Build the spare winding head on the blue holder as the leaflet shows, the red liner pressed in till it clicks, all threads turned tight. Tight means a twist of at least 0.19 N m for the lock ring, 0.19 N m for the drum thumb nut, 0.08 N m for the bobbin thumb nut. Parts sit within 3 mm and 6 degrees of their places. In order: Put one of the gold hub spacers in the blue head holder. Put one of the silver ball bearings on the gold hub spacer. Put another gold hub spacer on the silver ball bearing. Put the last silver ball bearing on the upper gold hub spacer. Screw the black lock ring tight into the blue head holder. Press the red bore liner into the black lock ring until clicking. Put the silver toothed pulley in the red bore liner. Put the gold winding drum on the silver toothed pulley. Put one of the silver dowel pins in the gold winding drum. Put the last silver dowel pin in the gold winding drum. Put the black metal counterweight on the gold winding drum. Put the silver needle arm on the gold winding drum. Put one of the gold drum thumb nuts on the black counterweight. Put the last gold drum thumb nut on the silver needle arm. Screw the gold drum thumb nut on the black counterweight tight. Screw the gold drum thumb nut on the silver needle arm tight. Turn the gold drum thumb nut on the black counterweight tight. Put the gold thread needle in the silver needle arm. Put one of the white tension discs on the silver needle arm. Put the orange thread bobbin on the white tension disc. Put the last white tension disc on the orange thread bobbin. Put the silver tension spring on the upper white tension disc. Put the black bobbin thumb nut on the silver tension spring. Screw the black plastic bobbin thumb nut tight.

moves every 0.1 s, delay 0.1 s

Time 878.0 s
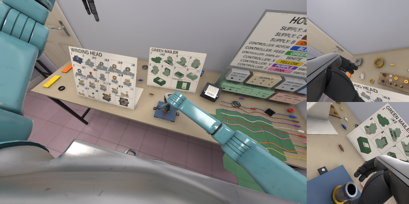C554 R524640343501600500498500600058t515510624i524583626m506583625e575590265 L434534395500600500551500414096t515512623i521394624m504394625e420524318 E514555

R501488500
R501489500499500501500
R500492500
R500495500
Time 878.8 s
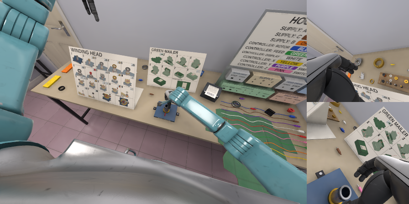C554 R525635343500600500498500600058t515510624i524583626m506583625e576588266 L434534395500600500551500414096t515512623i521394624m504394625e420524318 E514555

B504500499
B515500497
B530499495
B544498493
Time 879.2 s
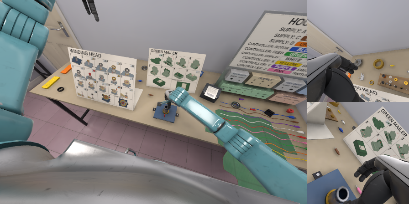C554 R525634344501600500498500600058t515510624i524583626m506583625e577589267 L434534395500600500551500414096t515512623i521394624m504394625e420524319 E514555

R501502503 B553498491
B556498490
B555499491
B548499492
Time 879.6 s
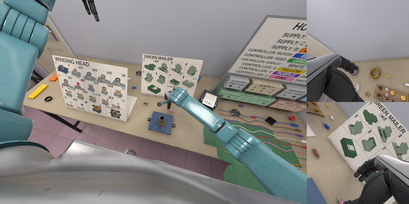C554 R525635343500600500498500600058t515510624i524583626m506583625e576588265 L434534395500600500551500414096t515512623i521394624m504394625e420524317 E514555

B537499494
B522499496
R499498497501500500500
R499498497
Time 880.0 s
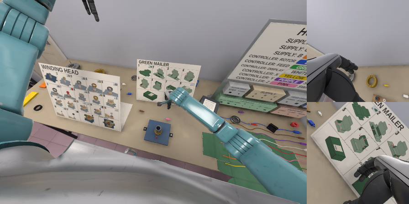C554 R524635343500600500498501600058t515510624i524583626m506583625e576588265 L434535395500600499551500414096t515512623i521394624m504394625e420524317 E514555

hold
hold
hold
hold
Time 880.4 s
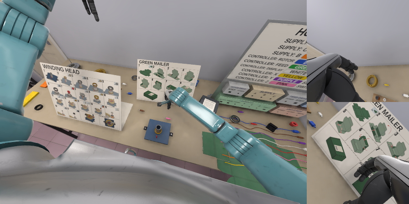C554 R525635343500600500498500600058t515510624i524583626m506583625e576589265 L434534395500600500551500414096t515512623i521394624m504394625e420524317 E514555

hold
hold
hold
R506500499500501500500m500501500
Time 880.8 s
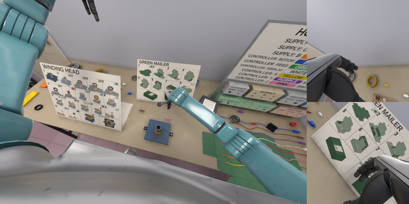C554 R525635343500600500498500600058t515510624i524583626m506583625e576589265 L434534395500600500551500414096t515512623i521394624m504394625e420524318 E514555

R515499498500502500500t500494500i500506500m500506500
R527499496500503500500t500491500i500509500m500510500
R538499495500504500500
R548499493500506500500t500495500
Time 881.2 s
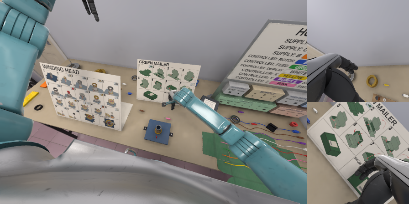C554 R535634341500600500502500600073t515503624i524591626m506591625e583589262 L434534395500600500551500414096t515512623i521394624m504394625e420524318 E514555

R555499492500507500500
R558499491500507500500i500501500e537493480
R558499491499506500500
R558499492499507500500
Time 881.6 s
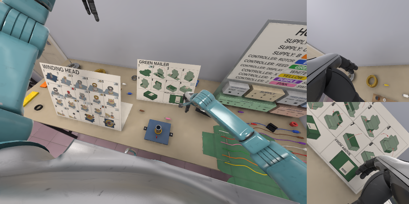C554 R559634338500600500511500599077t515501624i524593626m506593625e598587253 L434534395500600500551500414096t515512623i521394624m504394625e420524318 E514555

R558500492500507500500
R558500492500507500500
R558500492500507500500
R558500492500507500500
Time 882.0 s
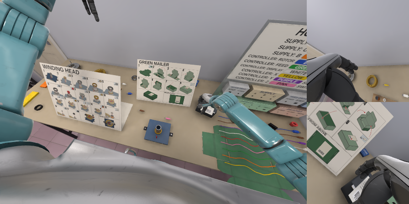C554 R583634334500600500522500598077t515501624i524593626m506593625e609583244 L434534395500600500551500414096t515512623i521394624m504394625e420524318 E514555

R558501492500507500500e522485482
R558502491500507500500
R558503492500507500500
R556508492500506500500
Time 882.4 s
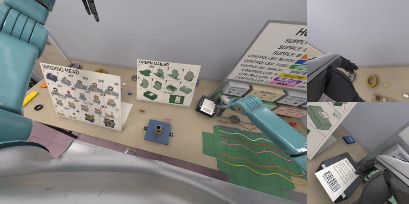C554 R607635330500600500531500595077t515501624i524593626m506593625e617577236 L434534395500600500551500414096t515512623i521394624m504394625e420524318 E514555

R555512492500506499500
R553519492500507499500
R551523492500507500500
R546523493500505500500
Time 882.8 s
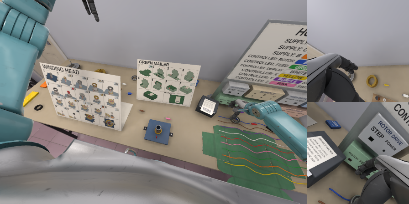C554 R630642327500600500540500592077t515501624i524593626m506593625e619576234 L434534395500600500551500414096t515512623i521394624m504394625e420524318 E514555

R539520495500504500500
R528515496500504499500
R518509497
R508504499
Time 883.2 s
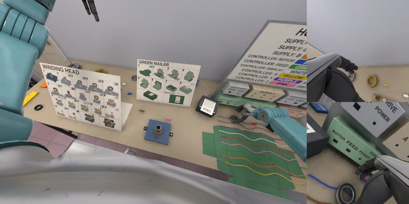C554 R643648325500600500545500589077t515501624i524593626m506593625e618576236 L434534395500600500551500414096t515512623i521394624m504394625e420524318 E514555

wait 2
R500500500
hold
R501501500
R501503501
